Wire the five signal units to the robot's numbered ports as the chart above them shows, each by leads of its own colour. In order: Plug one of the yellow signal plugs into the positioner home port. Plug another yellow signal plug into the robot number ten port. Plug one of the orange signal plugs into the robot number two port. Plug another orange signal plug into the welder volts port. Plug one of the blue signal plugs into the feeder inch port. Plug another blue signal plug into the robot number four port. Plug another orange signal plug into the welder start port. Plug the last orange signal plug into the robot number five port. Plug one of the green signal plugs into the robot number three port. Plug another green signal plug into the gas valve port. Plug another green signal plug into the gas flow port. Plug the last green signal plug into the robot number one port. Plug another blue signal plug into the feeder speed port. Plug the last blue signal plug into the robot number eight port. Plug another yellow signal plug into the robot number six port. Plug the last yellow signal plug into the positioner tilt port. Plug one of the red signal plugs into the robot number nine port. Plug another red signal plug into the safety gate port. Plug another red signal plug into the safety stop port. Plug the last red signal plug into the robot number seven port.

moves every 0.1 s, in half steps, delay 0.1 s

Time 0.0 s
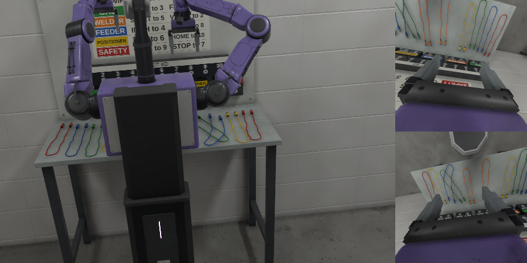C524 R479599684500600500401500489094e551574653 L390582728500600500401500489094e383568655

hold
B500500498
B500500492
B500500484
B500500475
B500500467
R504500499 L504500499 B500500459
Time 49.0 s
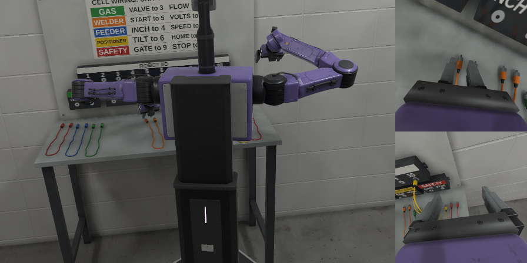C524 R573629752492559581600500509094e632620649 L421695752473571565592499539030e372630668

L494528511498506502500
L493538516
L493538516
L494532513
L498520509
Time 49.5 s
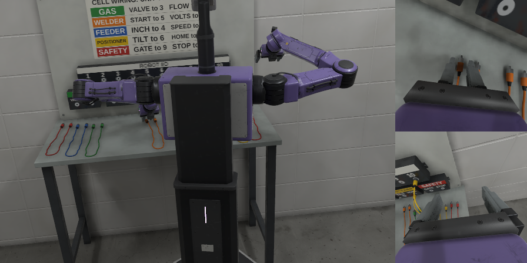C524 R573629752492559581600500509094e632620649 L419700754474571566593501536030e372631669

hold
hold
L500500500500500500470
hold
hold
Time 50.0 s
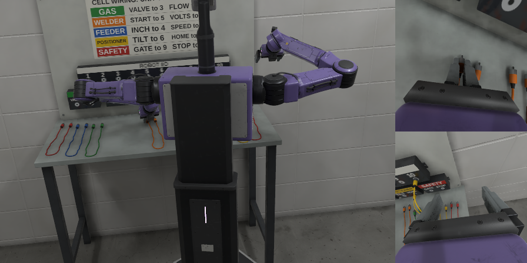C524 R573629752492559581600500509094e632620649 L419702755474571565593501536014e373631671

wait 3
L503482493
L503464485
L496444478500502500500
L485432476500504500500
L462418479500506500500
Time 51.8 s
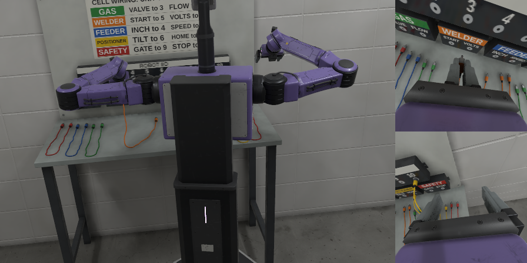C524 R573629752492559581600500509094e632619648 L391655748484571569598500522014e369624633

L432444519500510500500
L432462527500510500500
L432478537500510500500
L431494547500510502500
L435508555500508502500
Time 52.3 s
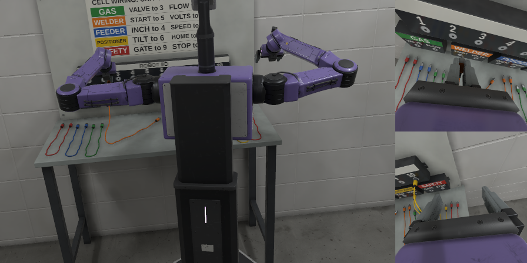C524 R573629752492559581600500509094e632619648 L378646753490571570599500515014e369625633

L449518554500506502500
L466522549502504500500
L484520533
hold
hold
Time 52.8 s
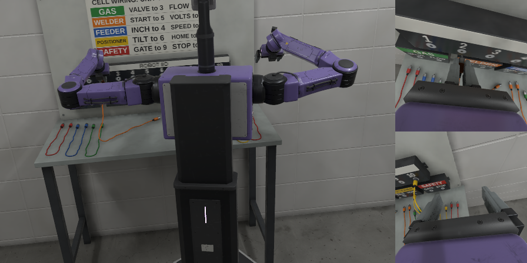C524 R573629752492559580600500509094e632619648 L369649762492571570599500511014e368625641

L500500500
hold
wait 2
L499500504498500500500
L498498509
L496498513
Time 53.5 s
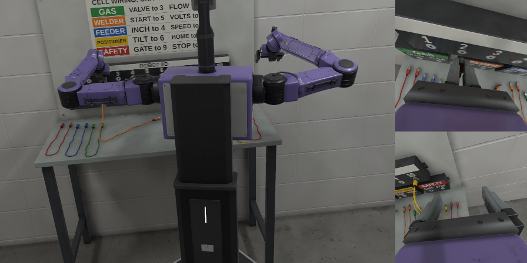C524 R573629752492559581600500509094e632619648 L369649763492571570599500511014e368625641

L497500517
L498500521
L496500523500498500500
L496498525
L497500527
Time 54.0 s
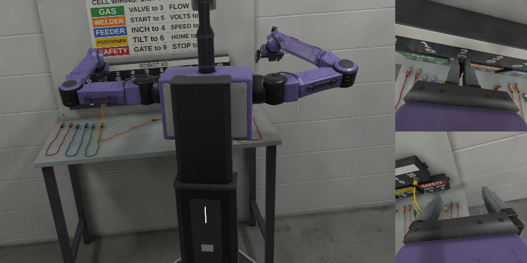C524 R573629752492559581600500510094e632619648 L368649765492572569599500512014e368625646

hold
hold
L499500504
L499500496
L499500494
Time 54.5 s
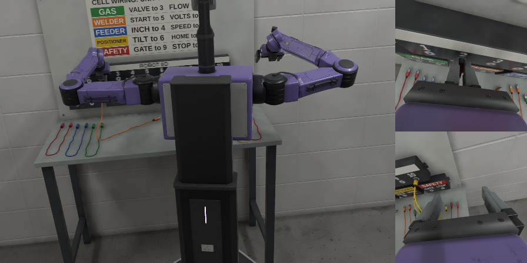C524 R573629752492559581600500510094e632619648 L368649767492572569599500512014e368625647

hold
hold
L501498496
R500500500
L501498494
hold
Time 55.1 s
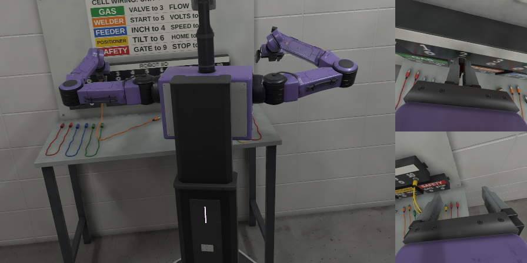C524 R573629752492559580600500509094e633619648 L368649767491571570599500512014e368625646

R500498498
L499498494498500500516
hold
L499498496
hold
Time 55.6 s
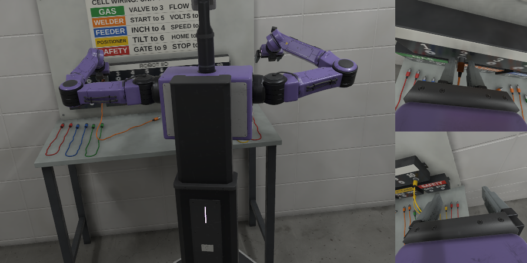C524 R573629752492559580600500509094e632619649 L368649766491571570599501512030e368625645

R502502500 L504494497
L504480487
L509466474500502500500
L517460462500506500500
Re500500498 L534466453500514500500e503496461
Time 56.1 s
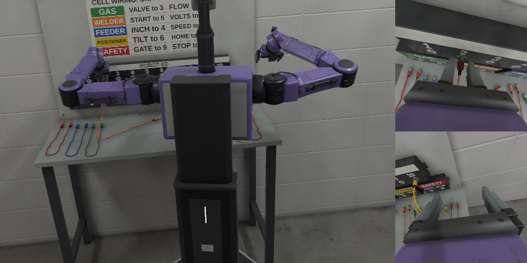C524 R573629752492559581600500509094e632619648 L369646764491571569599501511030e368625643

L555476447500522500500
L567490445500528500500
R500498500 L572498450500530498500
L569510457500530498500
L567522465500530498500
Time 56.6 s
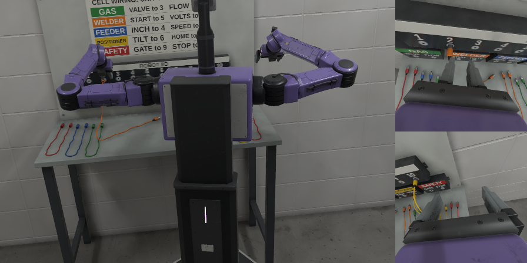C524 R573629752492559581600500509094e632619648 L380642754502571570600501496030e369625634

L566532472500530500500
L565542478500530500500
L570558483500532500500
L575576488500534498500
L580592495500536498500e500504500
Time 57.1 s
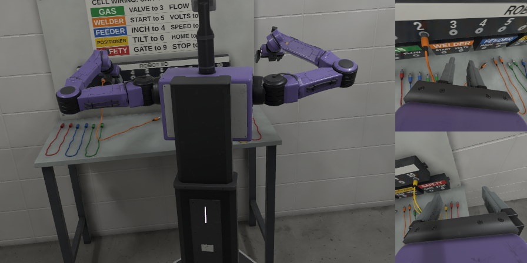C524 R573629752492559581600500509094e632619648 L393650749516571568597501476030e370627630

Re500504502 L582602501500538498500e497498515
L583608507500538500500
L583610511500540500500
L584608517500540500500
L588608525500542500500
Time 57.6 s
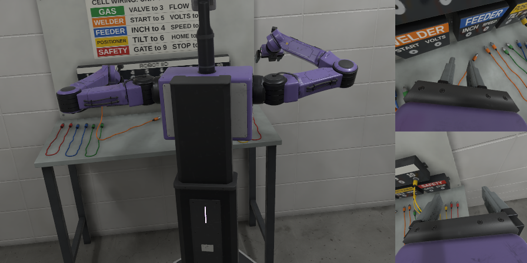C524 R573629752492559581600500509094e632620648 L409670750534571562588500452030e368627636

L589606530500544500500
L590604534502544500500
L581590534502540500500
L564570529502532500500
L542546521500522500500
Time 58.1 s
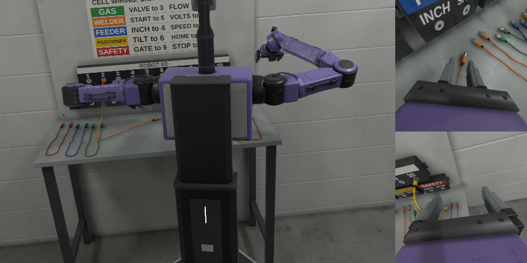C524 R573629752492559580600500509094e632620648 L426690756550571550570500429030e369628655

L522524510
hold
hold
R500500500
hold
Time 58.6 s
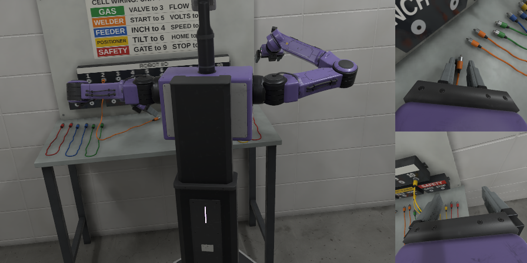C524 R573629752492559581600500509094e632620648 L430695757553571546565500424030e369628659

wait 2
L502508502
L505516505
L510528510
L513536514500498498500
L512536512
L512532510
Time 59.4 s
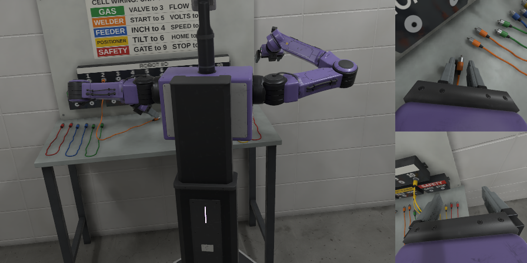C524 R573629752492559581600500509094e632620649 L431698759554571546565500424030e370628662

hold
hold
hold
L500502500500500500470
hold
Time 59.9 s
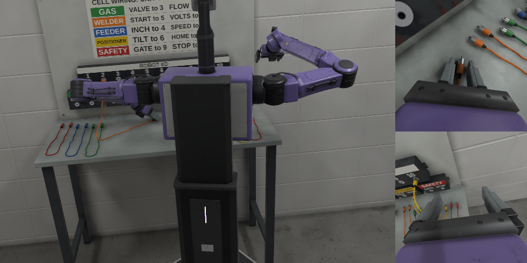C524 R573629752492559581600500509094e632620649 L433702760554571546566500425030e371629665

hold
hold
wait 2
L495484493
L486466488500498500500
L475448486500492500500
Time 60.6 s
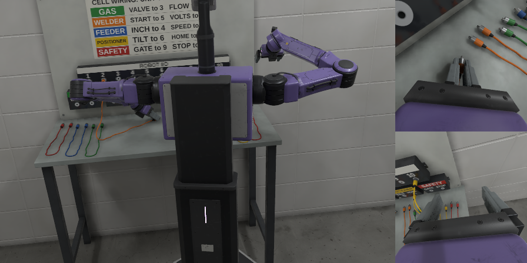C524 R573629752492559580600500509094e632620649 L433701760554571546566500425014e371629665

L467440488500486500500
L460438495500474500500
L451442501500464500500
L447444508500456500500
L442448507500452500500
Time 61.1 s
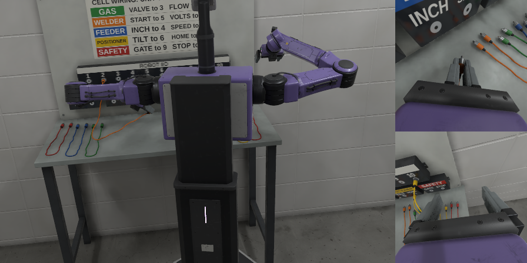C524 R573629752492559581600500509094e632620649 L425690758546571554576499435014e369628655

L440448507500450500500
L438450507500448502500
L436452508502448502500
L436458508500448500500e498494478
L436464506502448500500
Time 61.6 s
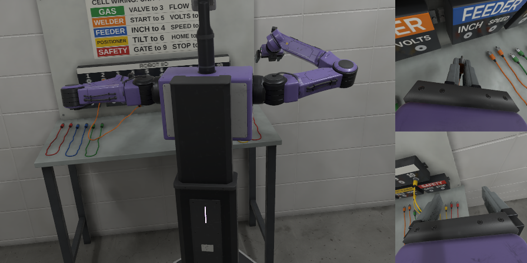C524 R573629752492559581600500509094e632620649 L413680760525571566593500464014e368628647

L438472505500448500500
L440480505500450500500
L444488504500452500500
L451498509500458500500
L460508513500466500500
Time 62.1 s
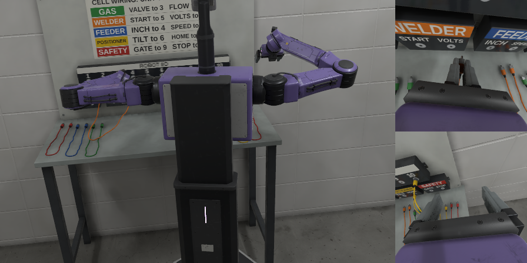C524 R573629752492559581600500509094e632620649 L401676761500571571600499500014e368628645

L470518524500476502500
L479524530
L489520526
L495512515500498500500
L499504506
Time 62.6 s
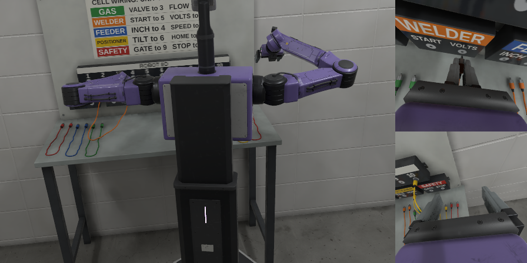C524 R573629752492559580600500509094e632620649 L396679765492571570599500510014e368628649

hold
hold
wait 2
L499500504
L499498508498500500500
L499498514
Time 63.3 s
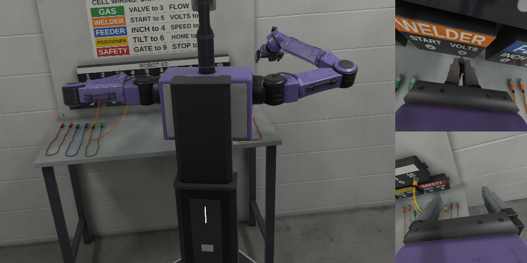C524 R573629752492559581600500509094e632620649 L396679766492571571599500511014e368628651

L499498518
L498500521
L498500523
L498500525
L497500527
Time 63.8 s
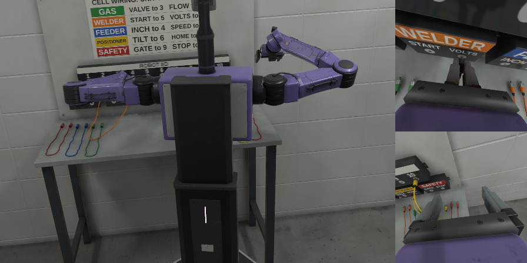C524 R573629752492559581600500510094e632620649 L396679769492572569599500511014e368627654

L496500525
L498502521
L499502506
L499500496
L501500496
